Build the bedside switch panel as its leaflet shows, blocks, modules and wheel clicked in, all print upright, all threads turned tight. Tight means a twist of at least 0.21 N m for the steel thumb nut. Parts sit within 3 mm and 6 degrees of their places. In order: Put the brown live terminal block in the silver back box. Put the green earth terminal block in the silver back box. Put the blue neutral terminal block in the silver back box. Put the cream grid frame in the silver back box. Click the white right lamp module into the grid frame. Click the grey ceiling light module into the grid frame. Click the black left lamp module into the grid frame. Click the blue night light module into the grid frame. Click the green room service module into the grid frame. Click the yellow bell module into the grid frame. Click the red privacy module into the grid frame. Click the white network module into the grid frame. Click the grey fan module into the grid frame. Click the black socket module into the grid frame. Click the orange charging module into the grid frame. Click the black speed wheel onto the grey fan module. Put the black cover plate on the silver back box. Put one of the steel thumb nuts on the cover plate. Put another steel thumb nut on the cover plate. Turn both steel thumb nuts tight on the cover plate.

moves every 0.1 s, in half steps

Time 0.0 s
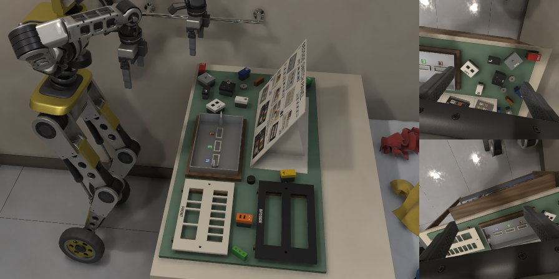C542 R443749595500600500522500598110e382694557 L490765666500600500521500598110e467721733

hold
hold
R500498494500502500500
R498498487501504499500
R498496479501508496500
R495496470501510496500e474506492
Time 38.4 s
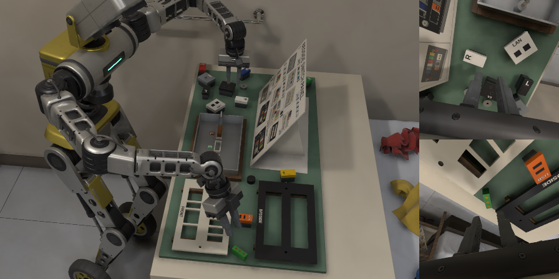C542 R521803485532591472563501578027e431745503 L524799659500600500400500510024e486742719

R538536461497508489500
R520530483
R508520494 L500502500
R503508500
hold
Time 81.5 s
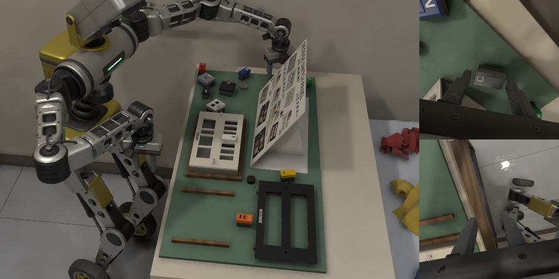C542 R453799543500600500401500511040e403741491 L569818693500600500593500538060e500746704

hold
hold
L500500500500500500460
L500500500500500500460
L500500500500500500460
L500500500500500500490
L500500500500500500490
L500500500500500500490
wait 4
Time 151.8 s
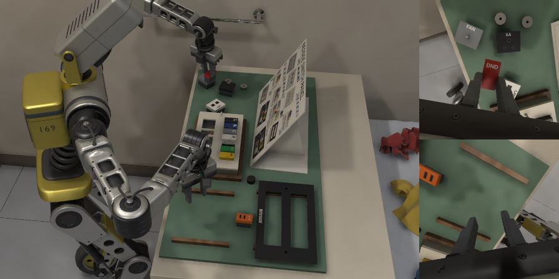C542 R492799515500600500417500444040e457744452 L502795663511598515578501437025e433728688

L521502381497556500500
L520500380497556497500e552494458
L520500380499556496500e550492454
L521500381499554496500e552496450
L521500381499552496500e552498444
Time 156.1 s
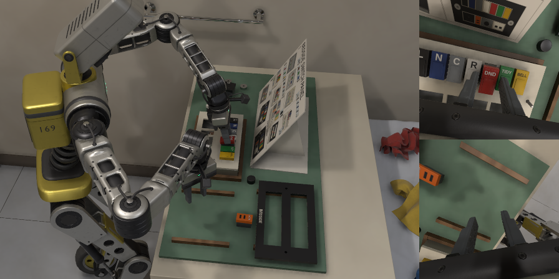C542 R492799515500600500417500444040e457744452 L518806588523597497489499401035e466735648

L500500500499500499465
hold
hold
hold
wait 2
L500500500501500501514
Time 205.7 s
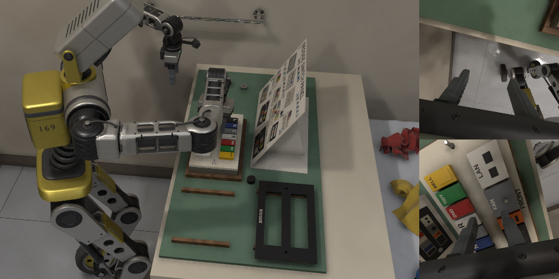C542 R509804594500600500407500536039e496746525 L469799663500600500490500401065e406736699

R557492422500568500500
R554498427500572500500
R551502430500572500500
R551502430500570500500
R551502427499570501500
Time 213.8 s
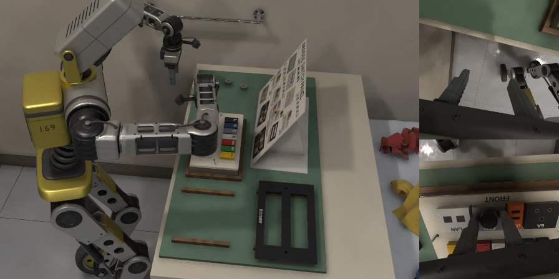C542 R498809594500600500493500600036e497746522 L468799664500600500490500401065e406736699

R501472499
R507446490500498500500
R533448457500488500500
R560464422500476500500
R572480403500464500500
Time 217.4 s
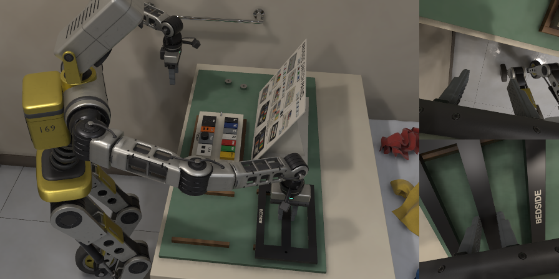C542 R560821514500600500401500511026e492754494 L468799663500600500490500401065e406737699

hold
R500500500
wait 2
R500472500e501480496
R496444501e498464484
R477426506
R456428510
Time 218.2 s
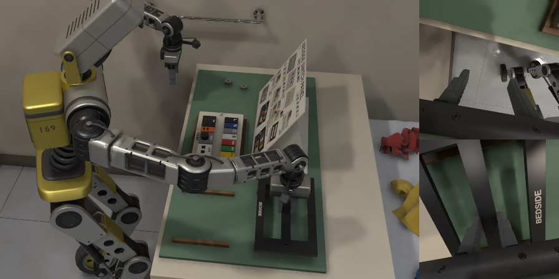C542 R558811515500600499401500511026e491748490 L469799664500600500490500401065e406737699

R437444516
R418464521
R411478522
R410488524
R411494528
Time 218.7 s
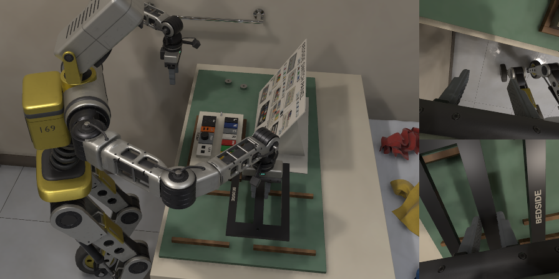C542 R537801520500600499401500511026e482744473 L469799663500600500490500401065e406737699

R413498532e474494469
R417500542
R423500553
R434500564
R446498576
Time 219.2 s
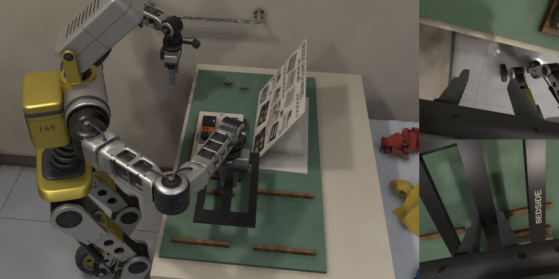C542 R515801533500600499401500511026e480744470 L468799664500600500490500401065e406737699

R460498584
R473500588e537494559
R484500591
R494498592
R501498593
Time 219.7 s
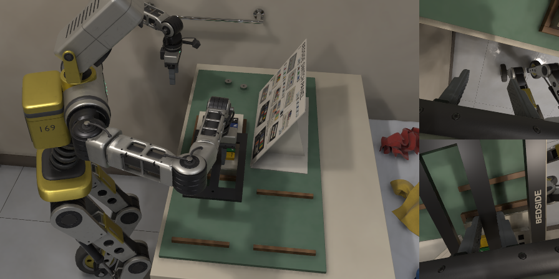C542 R508801557499600499401500511026e490744488 L469799664500600500490500401065e406737699

R504500593501500499500
R504500593
R504500593e517496586
R504500593e512494588
R504500590
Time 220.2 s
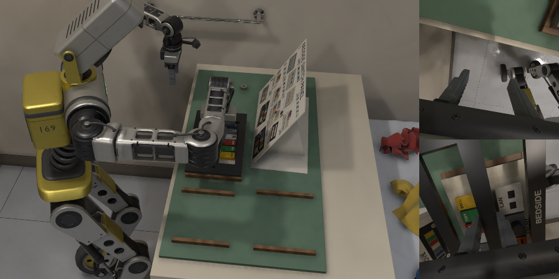C542 R509802583500600499401500511026e497744512 L469799664500600500490500401065e406737699

R504502579
R504506565
R503510537
R502512510
R501508499
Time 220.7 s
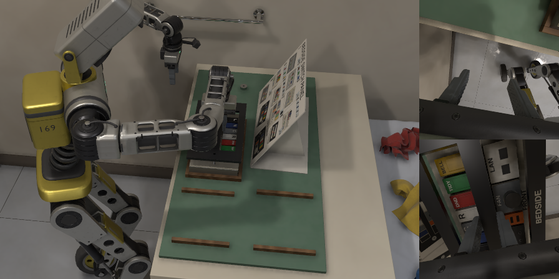C542 R509804597500600499401500511026e496746527 L469799664500600500490500401065e406737699

hold
hold
R499508501
R499516501
R499516501499500501500
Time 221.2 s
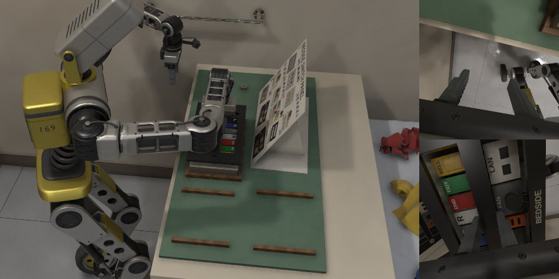C542 R509806597500600500401500511026e496747527 L469799664500600500490500401065e406737699

R499512501
R500510500
R500508500
hold
hold
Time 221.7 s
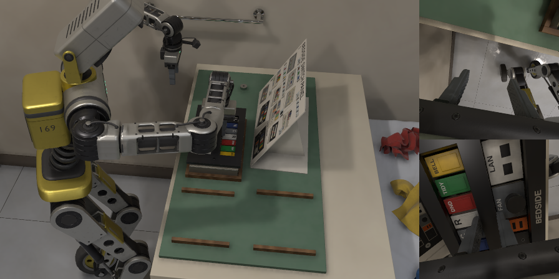C542 R509809597499600499401500511026e496748527 L469799664500600500490500401065e406737699

hold
R500502500
R500506500
R499506499
hold
hold
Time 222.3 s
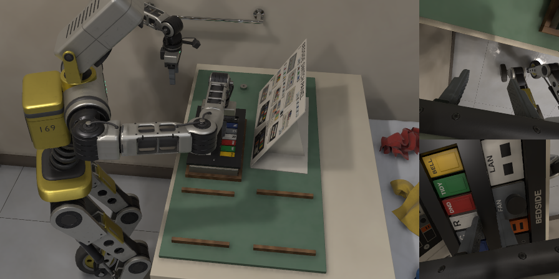C542 R509810597500600499401500511026e496749527 L469799664500600500490500401065e406737699

hold
R500500500500500500510
R500500500500500500508
hold
hold
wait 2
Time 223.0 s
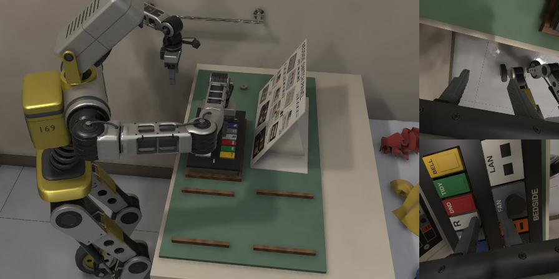C542 R509810597500600499401500511034e496749527 L468799664500600500490500401065e406737699

R500472494 L528502508501494499475
R503448483e503468477 L560504516503488497500
R508448443e504466439 L589506523504476493500
R512462402e502478407 L608508530507462490500
R514478382e493490387 L619506533507452487500
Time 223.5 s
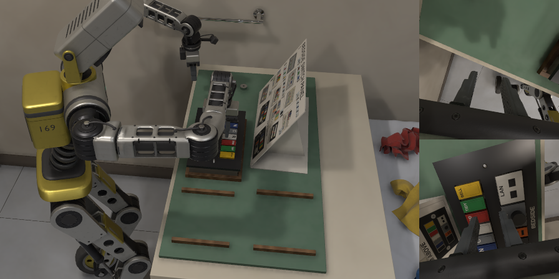C542 R511799582500600499401500511034e497743515 L490800670505600504513504401040e419735695

R514490377e483496383 L623506534508446483500
R513498375e473496387 L625508535507444482500
R514500374 L625510535507444482500
R514500374 L622512535504448482500
R514498377 L616514533504456482500e581516434
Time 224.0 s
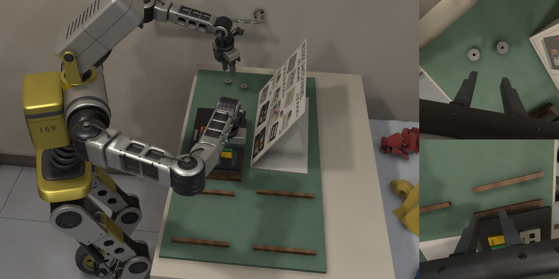C542 R515799547500600500401500511034e489743484 L524803680515598515560502420040e442737683

R513500375500500500500 L594524527503470486500
R513502375 L565528519503482491500
R514500377 L534526511501492496500
R514498382 L510518504
R510500401 L501508501
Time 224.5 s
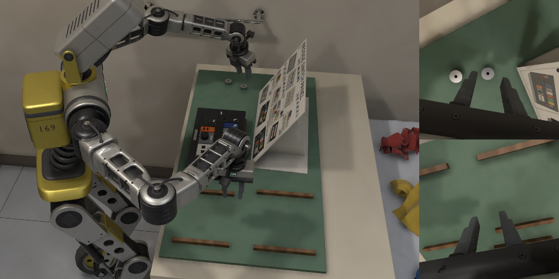C542 R519799514500600500401500511034e472744462 L535809683518597518569500428040e454743671

R508500424
R504500459
R503500489
hold
hold
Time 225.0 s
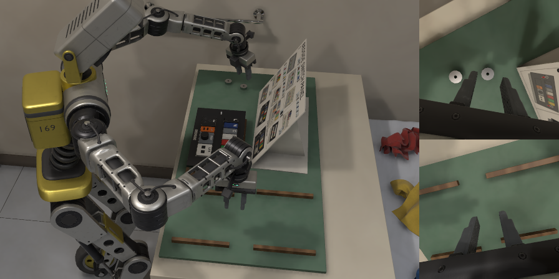C542 R520799506500600500401500511034e467744458 L536809683518597518569500428040e454743671

hold
hold
L499520501
L499538501
L500542500
L503536500
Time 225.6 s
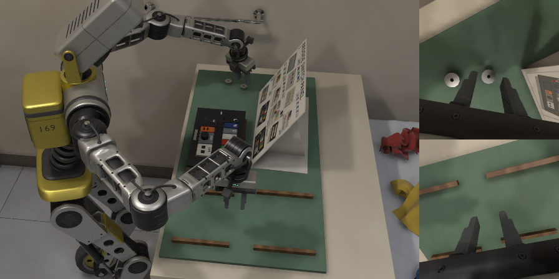C542 R520799506500600500401500511034e467744458 L535817683518597518569500428040e455746670

L500532500
L500528500
L500522500
L500518500
L500510500
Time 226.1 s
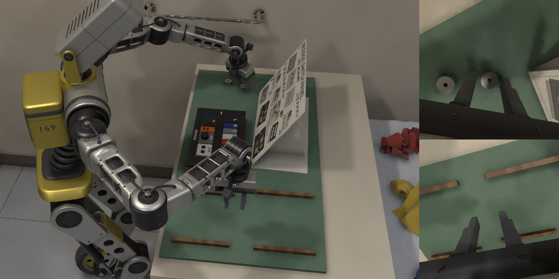C542 R520799506500600500401500511034e467744458 L535823683518597518569500428040e456751669

hold
hold
L500500500501500499460
hold
hold
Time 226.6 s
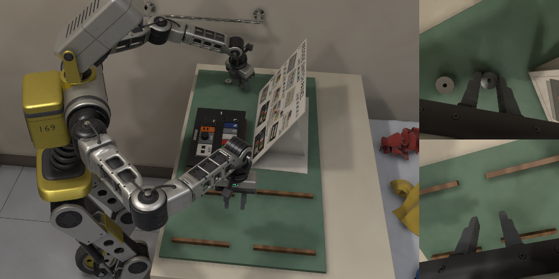C542 R520799506500600500401500511034e467744458 L535823683519596518569500428027e456751669

hold
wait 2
L500470500
L500438497499502501500
L497410486499512504500
L491398469499526507500
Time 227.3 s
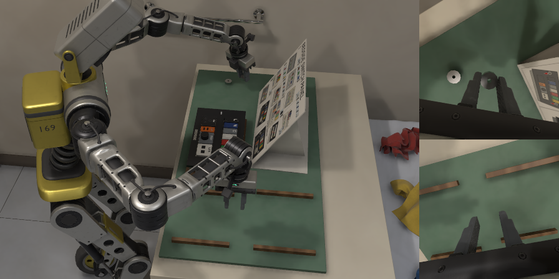C542 R520799506500600500401500511034e467744458 L535808681518597517564501423027e454744671

L484404439499538507500
L476424413499546510500
L472452394499554510500
L470474382497560511500
L467492376496566510500
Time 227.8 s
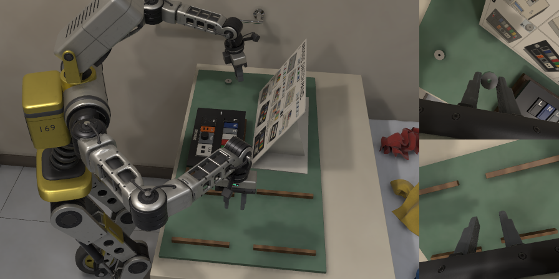C542 R520799506500600500401500511034e467744458 L529793657516598508525504403027e451733674

L466498375496570507500
L467502376494572506500e511492483
L469502377493574504500
L467500376493574501500
L467500376492574500500
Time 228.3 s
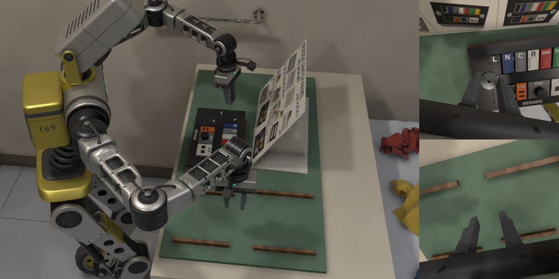C542 R520799506500600500401500511034e467744458 L519793619512599492450499413027e455732669

L467500376493572499500
L467500376493568496500
L467500376491562494500
L467500379493558493500
L467500379493550493500
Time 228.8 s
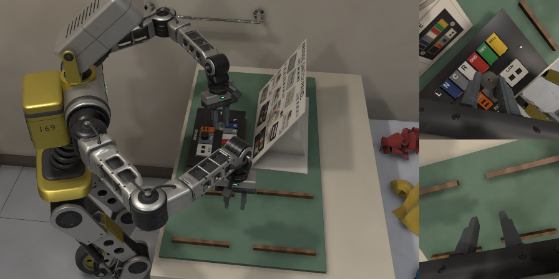C542 R520799506500600500401500511034e467744458 L511793585507598480409498458027e463735656

L469502383493540493500
L476504404494528494500
L484506431497518497500
L491510463
L497514489
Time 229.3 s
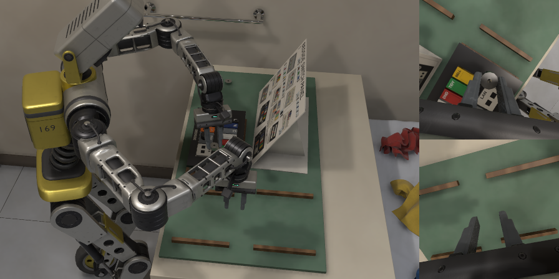C542 R520799506500600500401500511034e467744458 L506795565506597475403500477027e468737642

hold
L500502503
hold
hold
L501534501499500499500
L500562503
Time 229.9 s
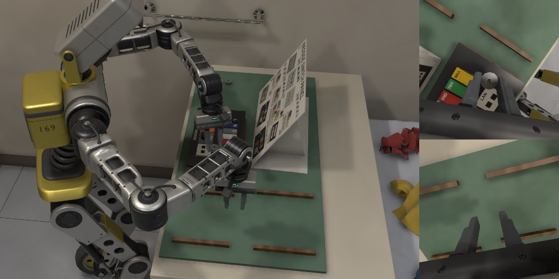C542 R520799506500600500401500511034e467744458 L506799565506597475403500476027e468740642

L500552503
L500526500
L499514499e501502496
L500510500e501496496
L501510501e500502500
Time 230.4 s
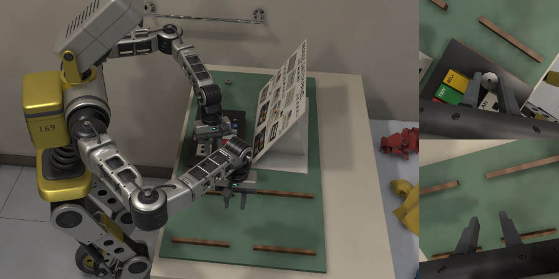C542 R520799506500600500401500511034e467744458 L506808566506597475403500477027e468743642

L500512500
hold
hold
hold
L500502500500500500511
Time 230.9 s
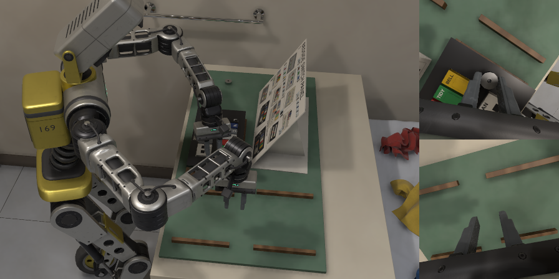C542 R520799506500600500401500511034e467744458 L506809566506596475403500477028e468744642

hold
hold
L500500500
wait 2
L500478508
L503460523500498500500
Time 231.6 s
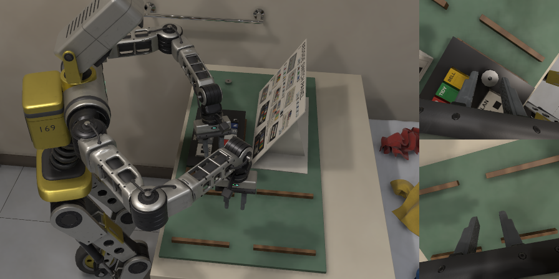C542 R520799506500600500401500511034e467744458 L506806567507596474403500476037e468743643

L509466559501494501500
L512484596504492504503
L514492614504488504500
L514496617506484506500
L516500619506482506500
